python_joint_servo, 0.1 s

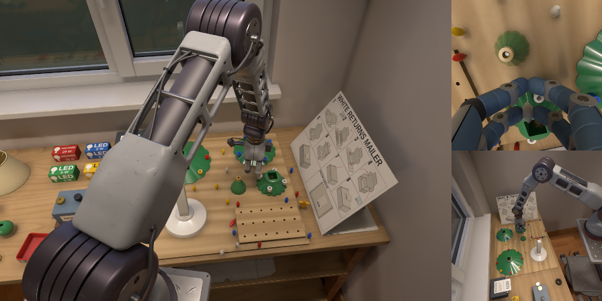R joints 19 62 94 -1 25 -17, 748 -196 98, -1 0 -100, 100 -3 -1, 0, tips 18 -4 146, 18 8 146, -18 13 146, -18 -11 146. Torso joints 546. Base. Camera 68 -199 908, 68 10 -73, 12 -99 -2
arm.servo_j([0.340, 1.073, 1.635, -0.013, 0.438, -0.300])
arm.gripper.move(0.000)
arm.move_thumb(0.018, -0.004, 0.146)
arm.move_index(0.018, 0.008, 0.146)
arm.move_middle(-0.018, 0.013, 0.146)
arm.move_ring(-0.018, -0.011, 0.146)
torso.move(0.546)
base.move(0.000, 0.000, 0.000)

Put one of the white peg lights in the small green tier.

arm.servo_j([0.344, 1.123, 1.553, -0.001, 0.462, -0.224])
arm.move_thumb(0.018, -0.001, 0.145)
arm.move_index(0.018, 0.004, 0.144)
arm.move_middle(-0.018, 0.009, 0.144)
arm.move_ring(-0.018, -0.007, 0.145)
